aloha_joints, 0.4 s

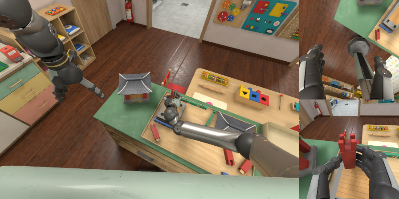R joints 34 25 -86 83 47 -57 145, 637 -133 121, 84 -16 -51, -19 -98 -1, 26, tips 0 -22 144, 23 22 146, 0 22 146, -23 22 146. L joints -28 133 38 132 -64 27 -107, 404 269 442, 0 0 -100, 0 -100 0, 126, tips 0 76 145, 23 -74 147, 0 -74 147, -23 -74 147. Torso joints 876. Base. Head 2 55. Camera 126 3 831, 56 2 -83, 4 -100 0
[-0.496, 2.330, 0.660, 2.305, -1.111, 0.476, -1.864, 1.00, 0.000, 0.076, 0.145, 0.023, -0.074, 0.147, 0.000, -0.074, 0.147, -0.023, -0.074, 0.147, 0.600, 0.445, -1.497, 1.453, 0.812, -1.000, 2.522, 0.21, 0.000, -0.022, 0.144, 0.023, 0.022, 0.146, 0.000, 0.022, 0.146, -0.023, 0.022, 0.146, 0.876, 0.000, 0.000, 0.000, 0.038, 0.968]

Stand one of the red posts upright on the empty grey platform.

[-0.495, 2.329, 0.661, 2.308, -1.111, 0.475, -1.861, 1.00, 0.000, 0.076, 0.145, 0.023, -0.074, 0.147, 0.000, -0.074, 0.147, -0.023, -0.074, 0.147, 0.637, 0.139, -1.648, 1.020, 1.170, -1.049, 2.488, 0.09, 0.000, -0.001, 0.136, 0.023, 0.010, 0.142, 0.000, 0.010, 0.142, -0.023, 0.010, 0.142, 0.877, 0.000, 0.000, 0.000, 0.038, 0.968]
